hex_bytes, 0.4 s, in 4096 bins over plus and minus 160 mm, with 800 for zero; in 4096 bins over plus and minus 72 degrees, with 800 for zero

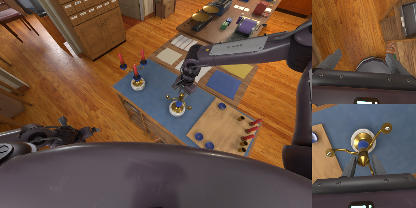R 160 574 385, 0 100 1, -66 -1 75, 38. L -376 618 143, -16 95 26, 86 0 51, 110. Base. Camera 1540, 0 88 48, 100 0 0

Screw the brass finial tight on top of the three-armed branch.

7FF7F48068008007F6D11800800800800800800000800800800
